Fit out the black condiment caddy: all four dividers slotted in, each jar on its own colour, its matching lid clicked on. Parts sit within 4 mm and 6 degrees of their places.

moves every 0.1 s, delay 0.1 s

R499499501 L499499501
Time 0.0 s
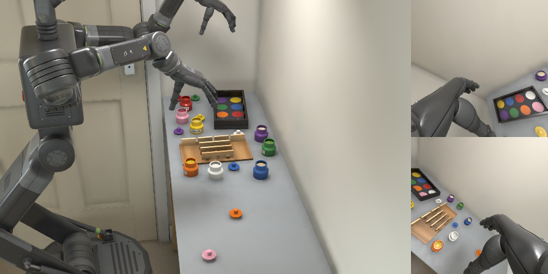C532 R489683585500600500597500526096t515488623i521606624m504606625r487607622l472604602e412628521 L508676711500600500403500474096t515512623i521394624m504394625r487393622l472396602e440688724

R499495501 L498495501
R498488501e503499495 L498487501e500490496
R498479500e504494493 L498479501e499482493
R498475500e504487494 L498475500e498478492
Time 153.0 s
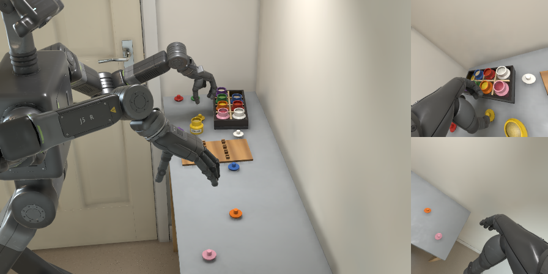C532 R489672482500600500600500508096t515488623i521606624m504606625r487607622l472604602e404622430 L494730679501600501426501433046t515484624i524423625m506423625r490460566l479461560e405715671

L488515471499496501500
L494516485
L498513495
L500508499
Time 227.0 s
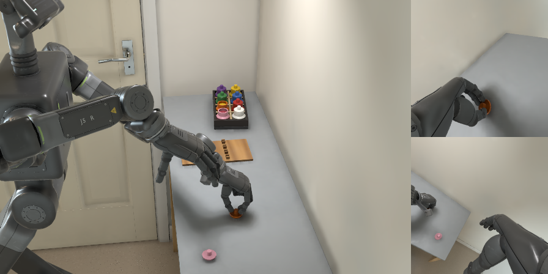C532 R489672482500600500600500508096t515488623i521606624m504606625r487607622l472604602e404622430 L520750549500600500400500499011t515467624i523440625m506441626r490460566l478461559e448715611

Lt500498500i500504500m500503499
Lt500501500m500500499
Lt501493498i500502499m500504498r500500499
Lt501486496i499504498m500507497r500500497l501499498
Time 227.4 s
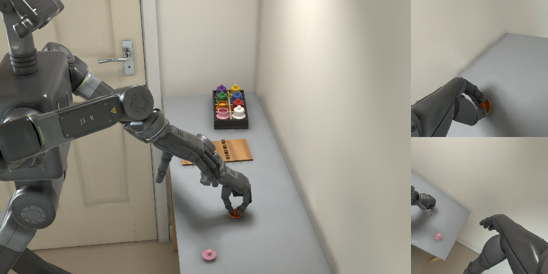C532 R489672482500600500600500508096t515488623i521606624m504606625r487607622l472604602e404622430 L520750549500600500400500499008t515467625i524443626m506444625r490460566l478461559e448716612

Lt501486496
Li499505498r500500497l501499497
Li499506498r500500497
L500496501r500500497l500500498
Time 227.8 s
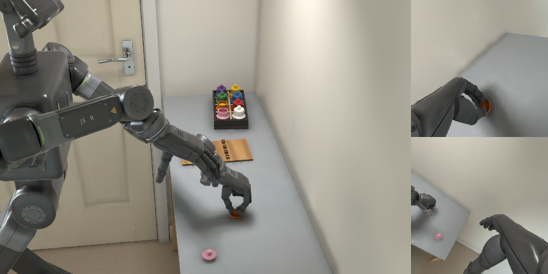C532 R489672482500600500600500508096t515488623i521606624m504606625r487607622l472604602e404622430 L520750549500600500400500499006t515464624i524443625m506445625r490460562l479460557e448716611

L500493501r500500497l500500498
L500486501
L499481500r500499497l500499498
L499472500
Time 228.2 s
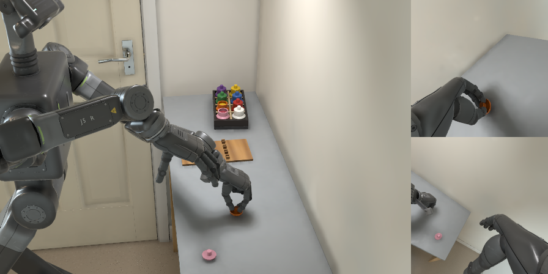C532 R489672482500600500600500508096t515488623i521606624m504606625r487607622l472604602e404622430 L520747549500600500400500499005t515464624i524443625m506445625r490460559l479460554e448715612

L499465501l500499498e511486500
L500455504e513481502
L499452510r499499499l500499498
L498462527
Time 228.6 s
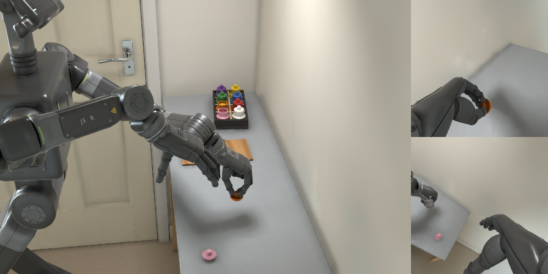C532 R489672482500600500600500508096t515488623i521606624m504606625r487607622l472604602e404622430 L520731550500600499400500499005t515464624i524443625m506445625r490459557l478459552e452710612

L498477544
L498489555t501486495i499506498m500507497r500499499e497498546
L497495557i499507498e494494552
L497498557t501485495m499508497r500499499e490496550
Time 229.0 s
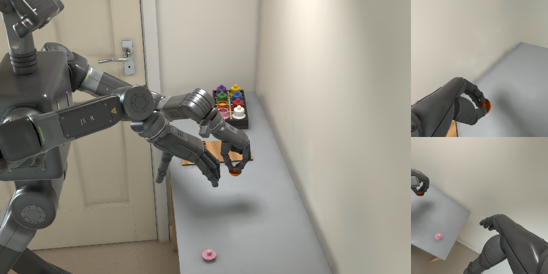C532 R489672482500600500600500509096t515488623i521606624m504606625r487607622l472604602e404622430 L519723567500600499400500499005t516464624i524443625m507445625r490458556l478458551e453707624

L497499556i498508497e485500543
L497500556e482501541
L498499556
L497500556t501489496i499505498m500505497
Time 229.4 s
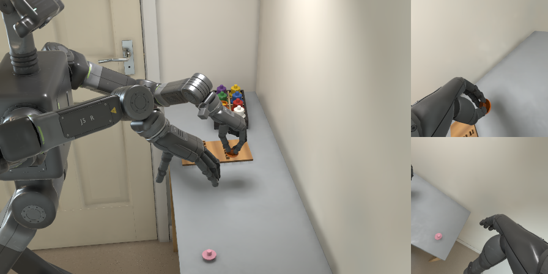C532 R489672482500600500600500508096t515488623i521606624m504606625r487607622l472604602e404622430 L518723590500600499400500499005t515464624i524443625m506445626r490457556l478458551e447707643

L497500557
L497499556e477500530
L498499556i498506498m500505498
L498500555500499500500
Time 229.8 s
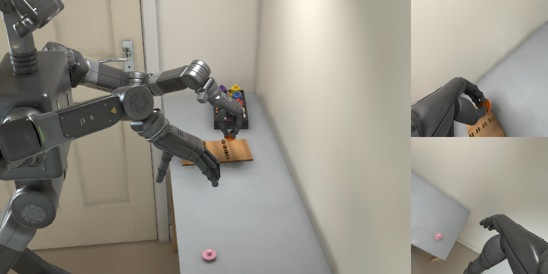C532 R489672482500600500600500508096t515488623i521606624m504606625r487607622l472604602e404622430 L517723613500600499400500499005t516464624i524443625m506445625r490457556l478458551e437706658

L497499556
L497499557
L498499556
L498500556
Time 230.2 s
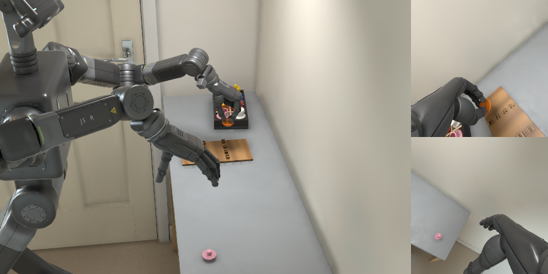C532 R489672482500600500600500508096t515488623i521606624m504606625r487607622l472604602e404622430 L516723636500600499400500498005t516464624i523443625m506445626r490457556l478458551e427704669

L497500556t500488496m500506497
L497499556t500487496i499507497
L498499555t501485495i499508497m499507497
L498499555t501484494i499509497m499508496
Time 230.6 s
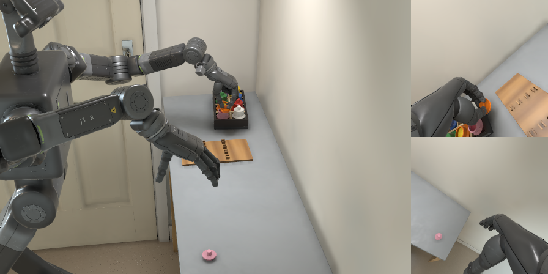C532 R489672482500600500600500508096t515488623i521606624m504606625r487607622l472604602e404622430 L515723660500600499400500498005t515464624i524443625m507445626r490457556l478458551e419699677

L497500555
L497501555
L498503552
L499506541
